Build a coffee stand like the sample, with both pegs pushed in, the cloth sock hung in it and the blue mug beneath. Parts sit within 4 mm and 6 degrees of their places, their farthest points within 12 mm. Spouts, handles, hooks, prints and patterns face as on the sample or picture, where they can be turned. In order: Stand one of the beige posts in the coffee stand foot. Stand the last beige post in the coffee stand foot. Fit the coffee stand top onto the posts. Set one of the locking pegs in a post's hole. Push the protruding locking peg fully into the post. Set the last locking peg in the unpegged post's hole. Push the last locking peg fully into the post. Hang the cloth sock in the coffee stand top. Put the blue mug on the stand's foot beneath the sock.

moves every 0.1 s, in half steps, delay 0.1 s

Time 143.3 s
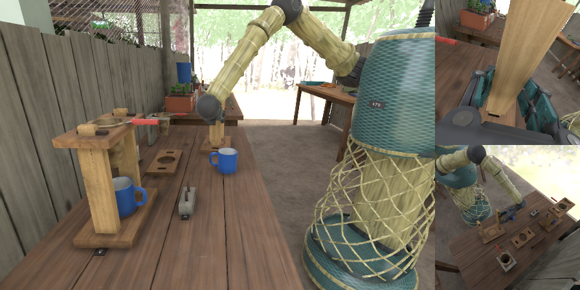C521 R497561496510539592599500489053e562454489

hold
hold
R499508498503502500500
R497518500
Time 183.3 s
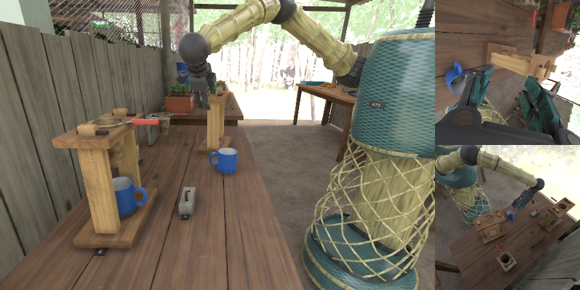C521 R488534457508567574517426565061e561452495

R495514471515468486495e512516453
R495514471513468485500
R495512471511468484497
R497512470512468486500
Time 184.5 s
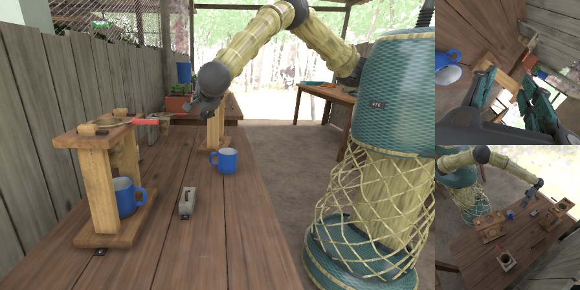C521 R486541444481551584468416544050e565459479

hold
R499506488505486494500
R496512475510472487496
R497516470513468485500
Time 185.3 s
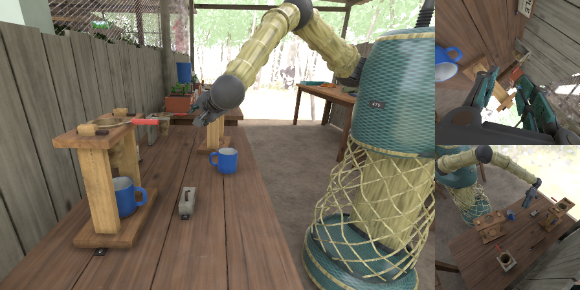C521 R484546435461544581444419516043e568461473

R497516470512468483495
R495516471512468486500
R495516471512468486500
R497516470513468485500
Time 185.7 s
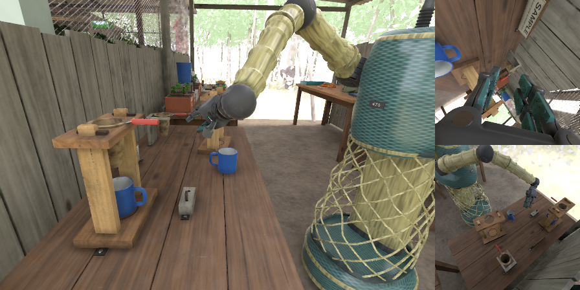C521 R483549428447542574433426494038e569461470

R497516470513468485496
R497516470512468483500
R497516470512468483500
R497518470512468486500e508494494
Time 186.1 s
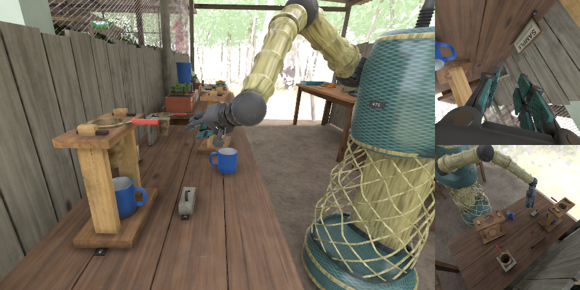C521 R482553421435542564429437470034e570460469

R497520470512468486500e508494494
R497518470512468483500
R497518472512468483500
R495518471512468486500
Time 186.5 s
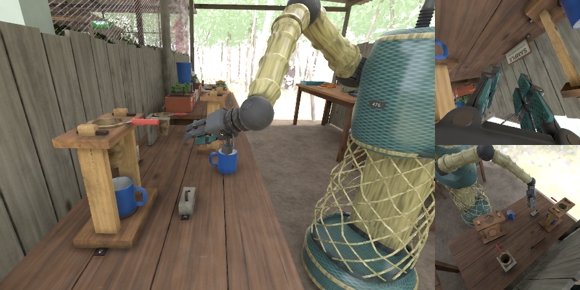C521 R481558414426545549433451444034e571459469

R497518470512468486500
R499518468512468483500
R497518470512468483500
R495520471512468483500
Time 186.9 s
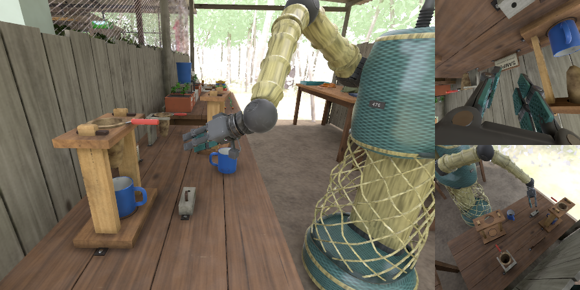C521 R481561408421549537442463427034e570459470

R495520471513468485500
R495520471513468485500
R495520471511468484500
R494522472511468484500
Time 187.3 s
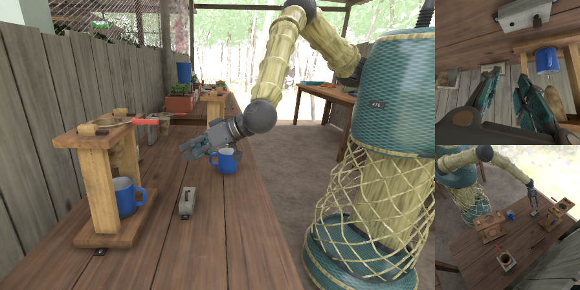C521 R480566401420556523458477412034e568460472

R495522471512468483500
R494522469513468485500
R493522470512468486500
R490526470511468484500
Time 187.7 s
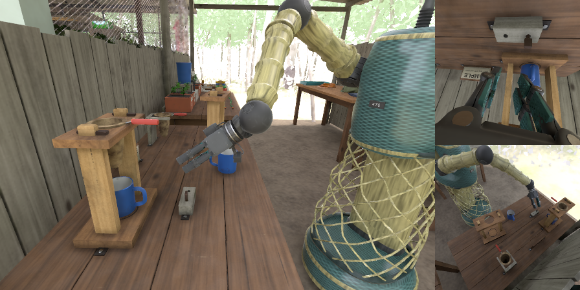C521 R478571395423563510479490403034e565463475

R491526469512468483500
R493526470510474487500
R495522476508480491500
R499514486504488495500
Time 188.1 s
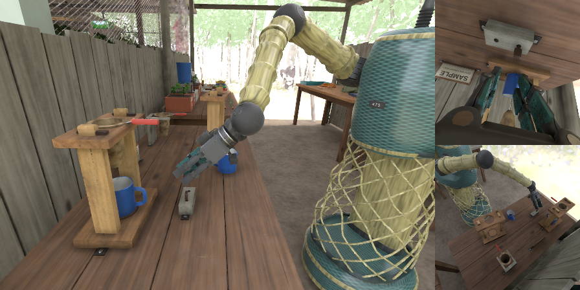C521 R477577388429570501499500400034e562468476

R499502496
hold
hold
R500524500
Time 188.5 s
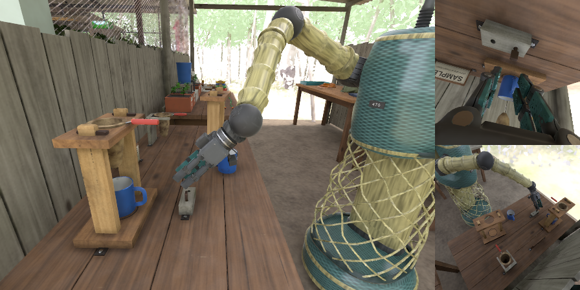C521 R477577388429571500500499400034e562469477

R500548500499498498500
R502556499
R500546500
R503526500
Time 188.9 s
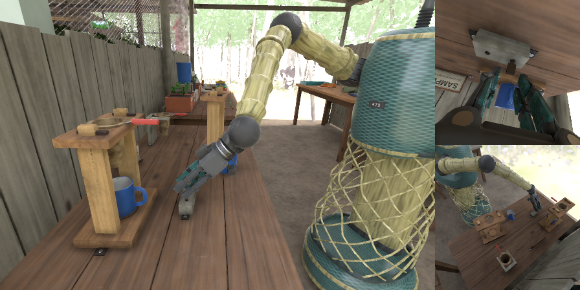C521 R477589388430571499500499400034e560475475

hold
hold
R500498500500500500473
hold
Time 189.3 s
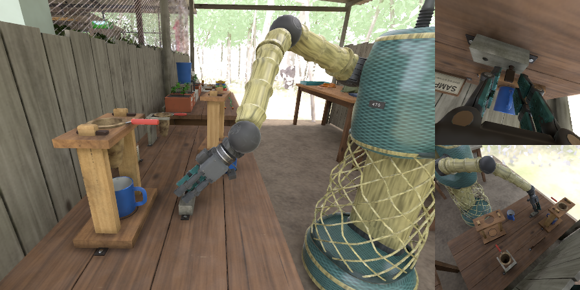C521 R477589388430571499501499400035e560476475

hold
hold
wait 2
R500498500
R500488500
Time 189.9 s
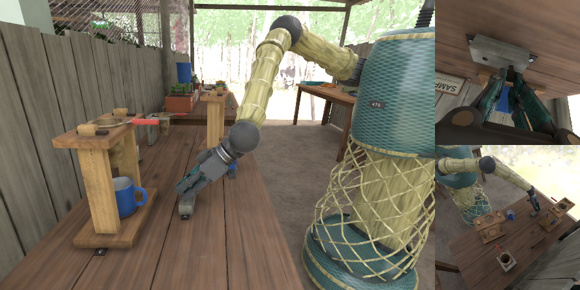C521 R477589388430571499501499400015e560476475

R501476502
R501462502
R500454500
R500454500
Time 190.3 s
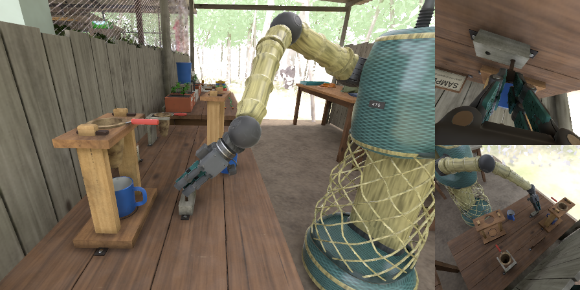C521 R477581388429571499501499400015e561471476

R500462500
R502480499
R500494500
hold
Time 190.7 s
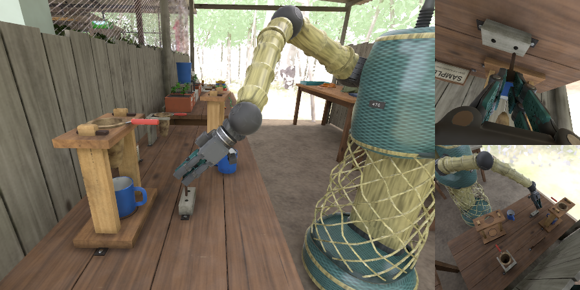C521 R477576388430571499500499400015e561468478

hold
R510480513507494500500
R517464525514488499500
R520460530519480498500
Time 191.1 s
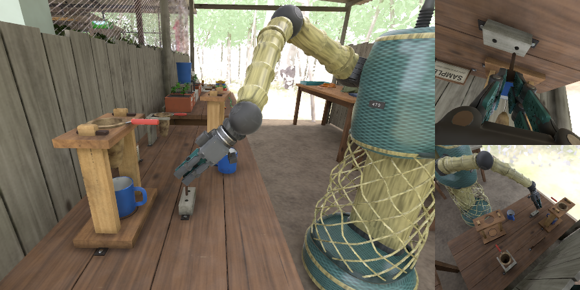C521 R478574390430571499504503400015e562463480

R520470530525476496500
R521478531528474497500
R524480535528474497500
R530478543528474497500
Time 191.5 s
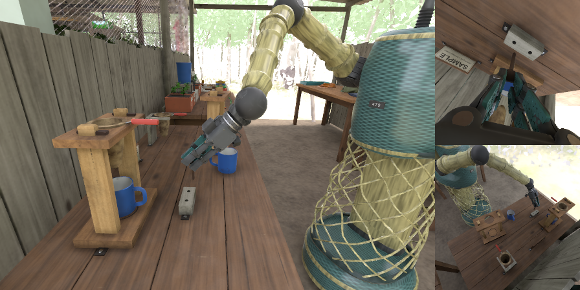C521 R482568397431572499522521405015e563454486

R533476550528474497500e515450529
R536476553526474498500
R539476558528476497500
R541476564528476497500
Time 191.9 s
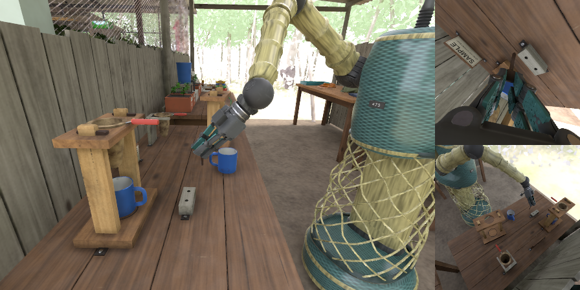C521 R491562409432573501543540419015e567443494

R541476567528474497500
R542474568528474497500
R543472570528474497500
R546474570528476497500
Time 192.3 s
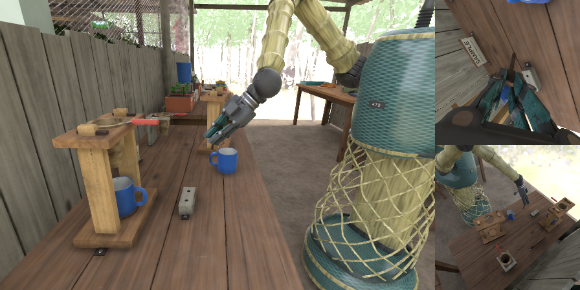C521 R499557422433574502557553436015e572431504

R546474573528476497500
R546474573528474497500
R544472574528474497500
R544472577529474498500
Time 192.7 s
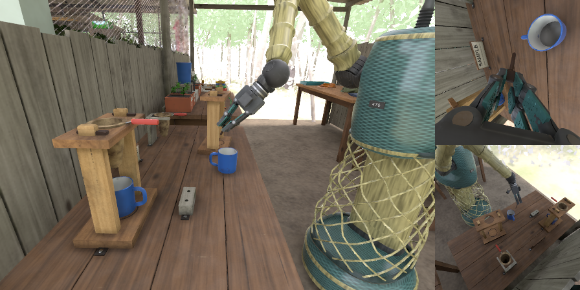C521 R509551438434575504568562461015e579420515

R542472578529474498500
R541472577528476497500
R538472579528476497500
R536472581528474497500
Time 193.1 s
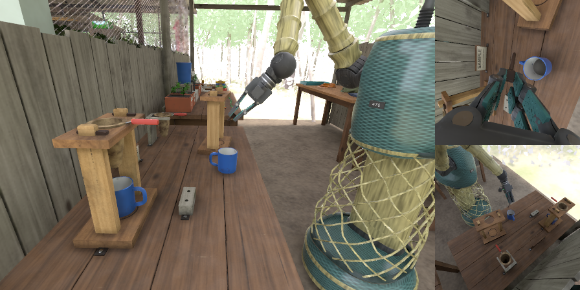C521 R518545455434575506574566488015e587410526

R536472583528474497500
R534472585529476498500e547464555
R531472584529476498500
R530472585528474497500
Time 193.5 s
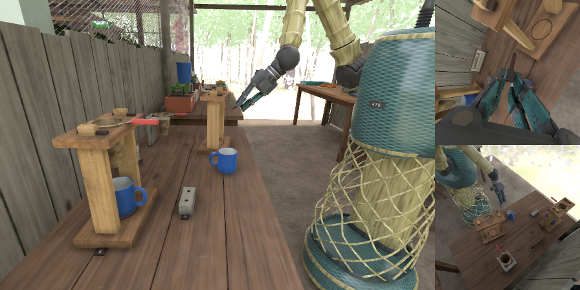C521 R526539474434574508574564517015e598402538

R527472585528476497500
R519478568523480497500
R512486549516486498500e563464474
R509490541514488499500e593452407
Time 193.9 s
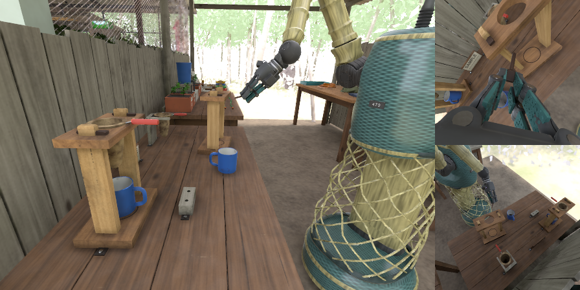C521 R531535490434574509571558541015e610395544

R512484539514488499500e602456387
R516480548517486499500e602468387
R511480564522482499500e596478399
R512484572525478496500e577488423
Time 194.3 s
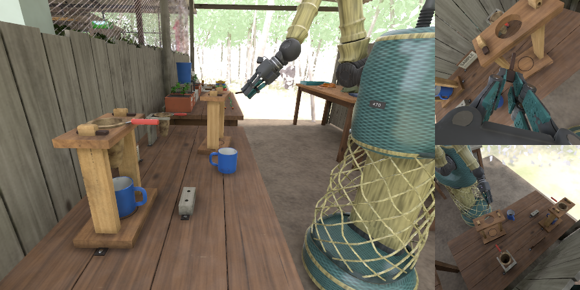C521 R533531501433573511565552555015e632387522

R511484570526476495500e558492448
R508484567528474497500e540494467
R504488565526474498500e525498481
R499492558527474499500e513500488
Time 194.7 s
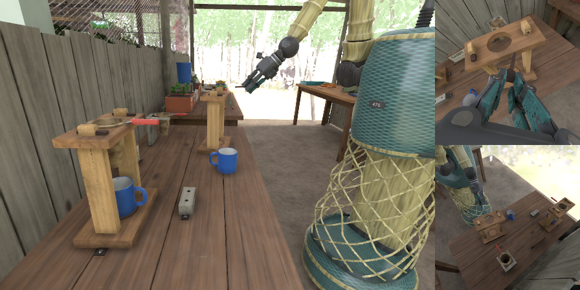C521 R535528516432573512554538576015e641386516

R494494552529474498500e502502489
R488498544528474497500e492504489
R483502541528474497500e482506489
R479510539527476499500e470508490
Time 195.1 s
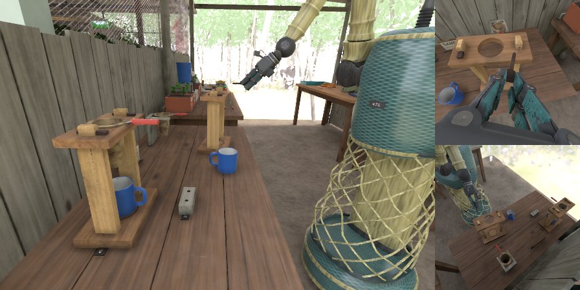C521 R533527527431571513537519591015e640386514

R478518537527474499500e460512493
R476528531522478499500e449518486
R474540522514486499500e435524474
R480538513507494500500e445524474
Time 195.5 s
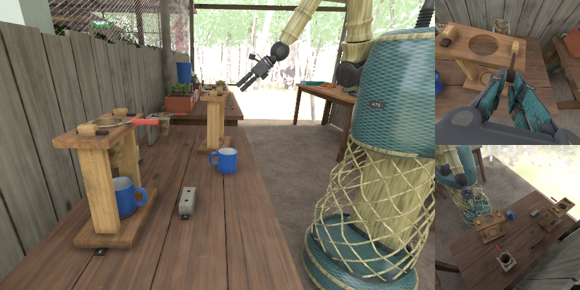C521 R527533535430570513520501598015e628390512

R491520504e473514485
R500502500e495502494
Re500498500
hold
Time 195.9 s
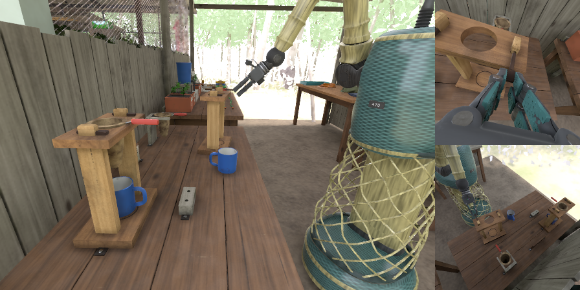C521 R526536536429570513519500598015e625392510

hold
hold
hold
R502498499
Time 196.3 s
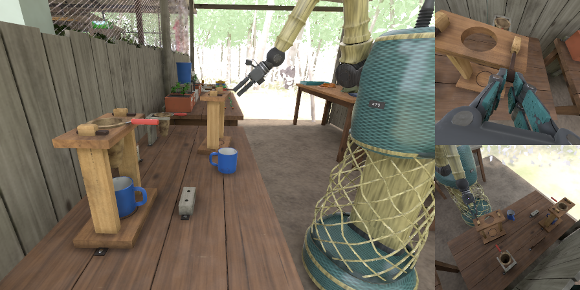C521 R526536536430570513519500598015e625392510

hold
hold
R498506501
R495512504e483508498
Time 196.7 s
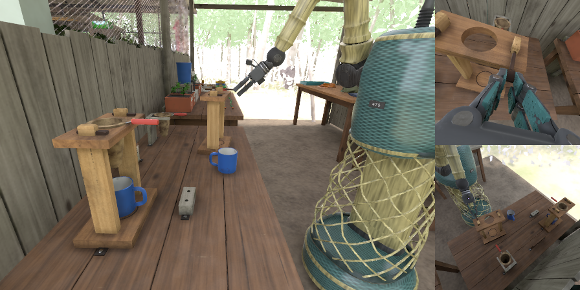C521 R526536536430570513519500598015e624392510

R492510503e485508494
R491502502500498500500e492506489
R493498500e495504486
R492500499500500500500e496504488
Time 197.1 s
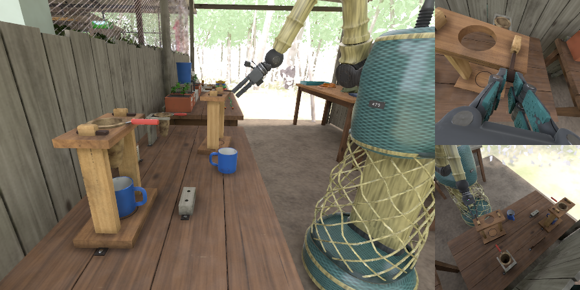C521 R524537536430570513518500598015e622393508

R490500500e496506488
R491500502e496504488
R493498500e494504489
R491500502e495506486
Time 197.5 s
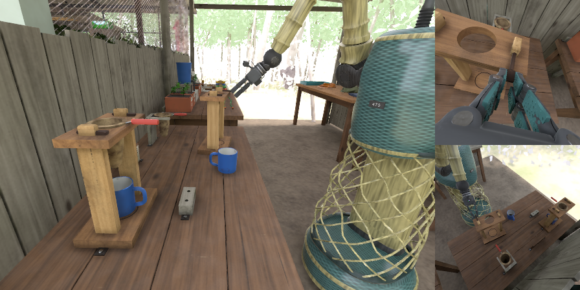C521 R523538536430570513518500598015e621394506

R494500502e498506484
R500500500e501504484
Re500502490
R502500499
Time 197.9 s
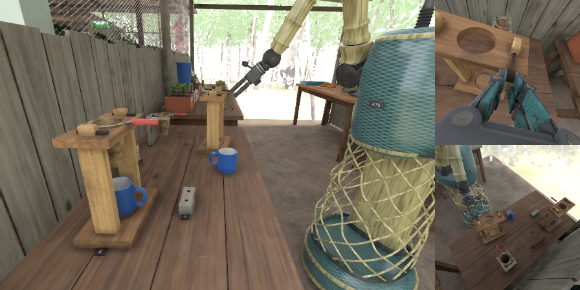C521 R522537537430570513518500598015e621395503

hold
hold
R500500500500500500517
hold
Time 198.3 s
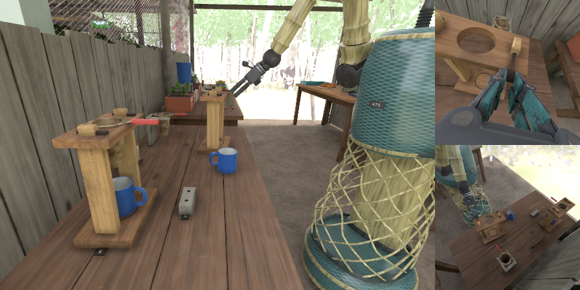C521 R522538537430570513518500598018e621395503

hold
hold
R509486498e518496491
R518464497e547488479
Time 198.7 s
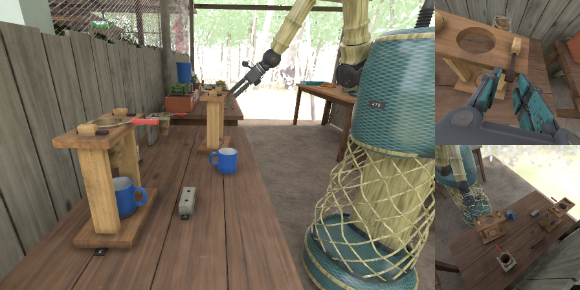C521 R523536537430570513518500598032e622395502

R522446496498506497500e569482478
R521442494492518493500e575478493
R512450499488526491503
R503468500486530491500
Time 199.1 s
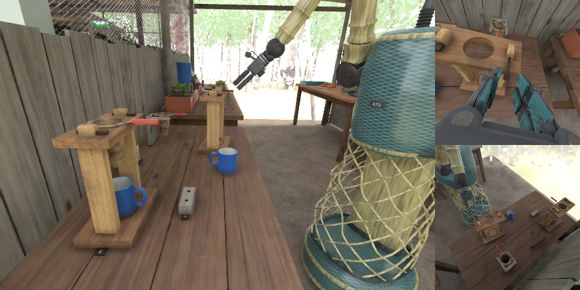C521 R527524536435574518532506594035e637390501

R497480500484532489510
R496486498484530489500
R496488501484530489511
R494490502484530489500
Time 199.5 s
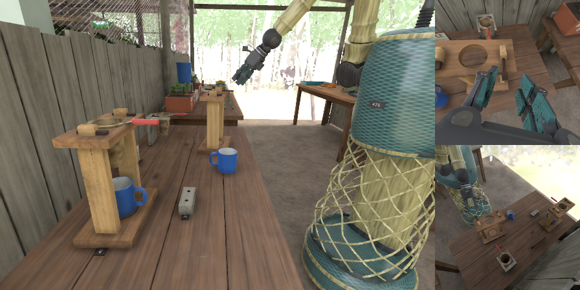C521 R526522536445581522552512585055e639390501

R491492502486530488512
R490492500486530488500
R487492502484530489512
R485494504486532491500
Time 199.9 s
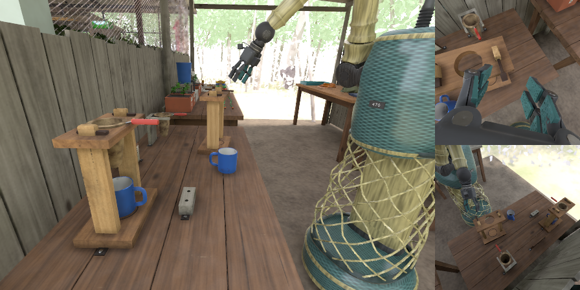C521 R524520536458588523571516569077e636390502

R482496506486532491513
R478498504484530489500e463512498
R478502504486530488513e460512500
R478504504486530488500e460512503
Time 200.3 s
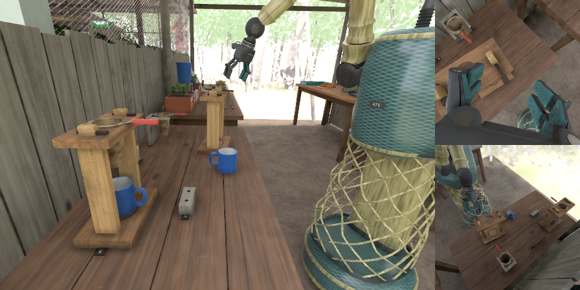C521 R519520537470593522586516548100e629393501

R481504505484530489510e459512506
R481504502486530491500
R481506502486530491500
R481506502484530489500
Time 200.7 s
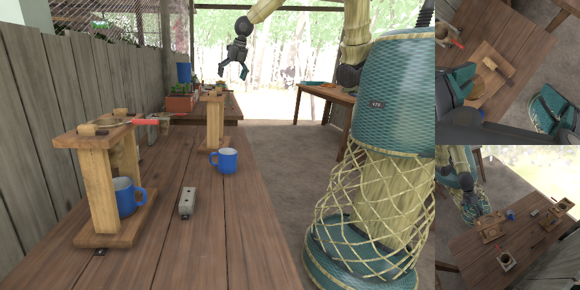C521 R515521538483597516596513525110e620396502

R482508503484530489500
R484510502484530489500
R486512501486530491500
R486514501486530491500e460518513
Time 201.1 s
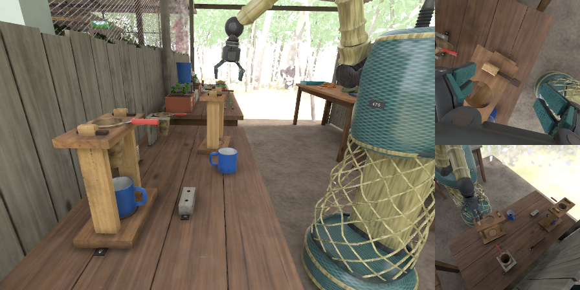C521 R511523538494600507600506501110e611399506

R486524501486526491500
R486534501490520493500
R491530502495512496500
R497514500497506500500
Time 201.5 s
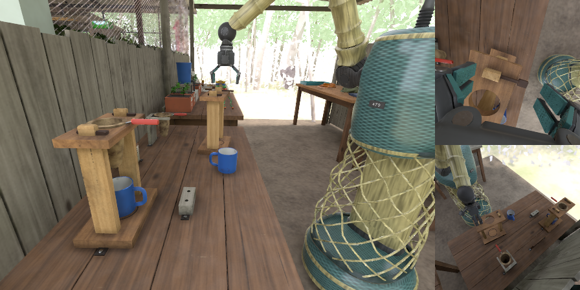C521 R508529539500600500599500485110e603402509

hold
hold
hold
R500518500
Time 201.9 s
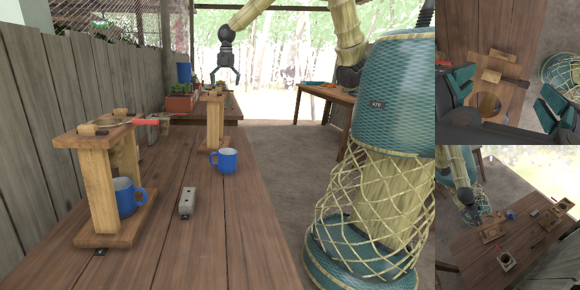C521 R508530539499600500599501484110e603402509

R500534500
R500532500
R500518500
R502504499500500500500
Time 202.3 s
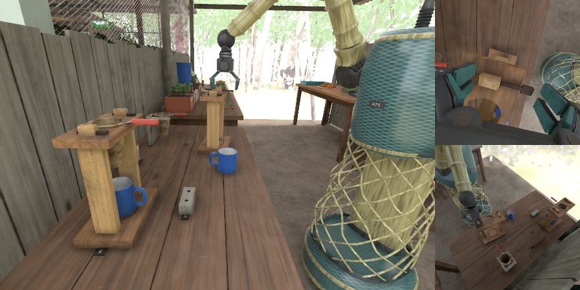C521 R508536539500600500599500484110e599404510

R502498499
Re498504491
R500500500500500500488
hold
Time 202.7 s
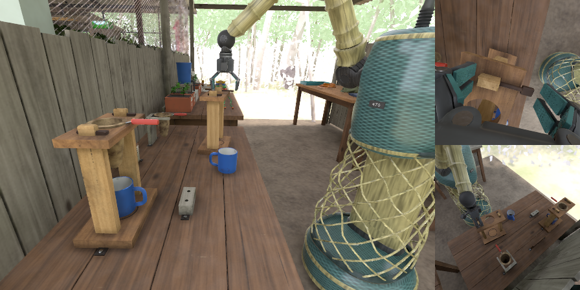C521 R508535539500600500599500484110e599405509

hold
hold
R499498498500500500496
R497498500
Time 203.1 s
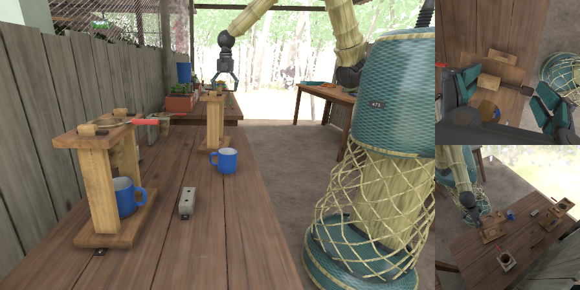C521 R508535539500600500599500484095e599405509

R497496500499500498494
R496494501
R496496501502498499493
R494496502
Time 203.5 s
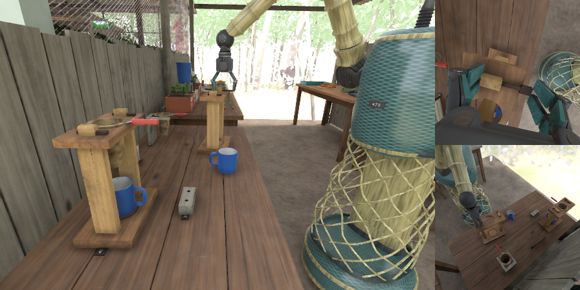C521 R507534539501600499599499485086e599405509

R494498499501500502490
R493496500
R496498501498500501490
R493496500
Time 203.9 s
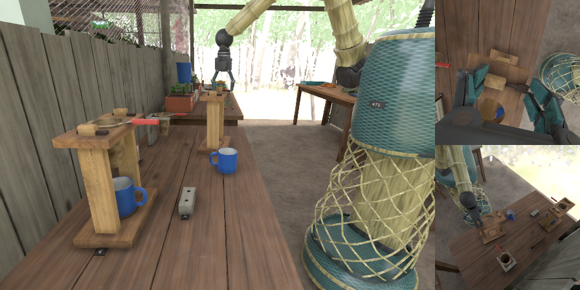C521 R505534539500600500599500485071e598405510

R493498500500500500490
R493496500
R494498499500500500483
hold
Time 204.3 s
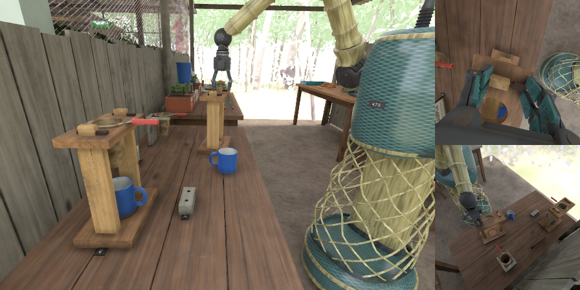C521 R504533539500600499599500485056e598405510

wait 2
R500502500
hold
R500502500500500500524
hold
R502500499
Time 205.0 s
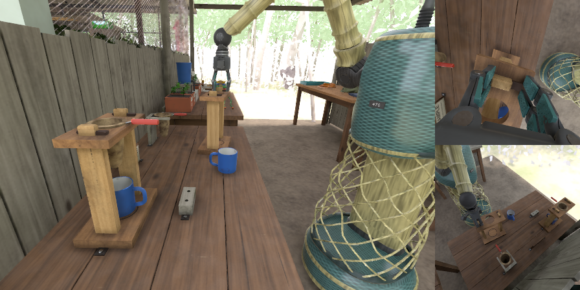C521 R504533540500600499599500485074e597406510

hold
R502496499
hold
hold
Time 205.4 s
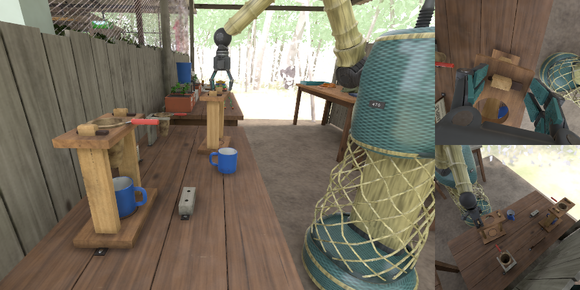C521 R504533539500600499599500485079e598405510

R500500500
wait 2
R497468500500502500500
R494442499500508500500
R485442497500520500500e512500476
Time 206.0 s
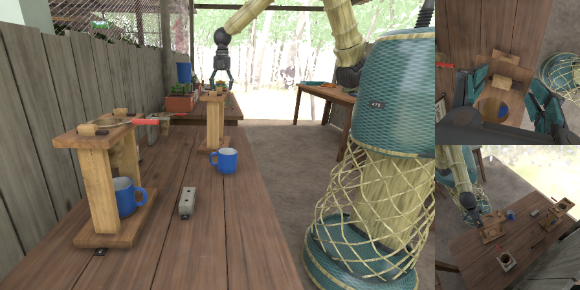C521 R503529540500600499599500483080e600404510

R472460496500532500496
R458478494502536499500
R454488495502538499489
R448490494500538500500
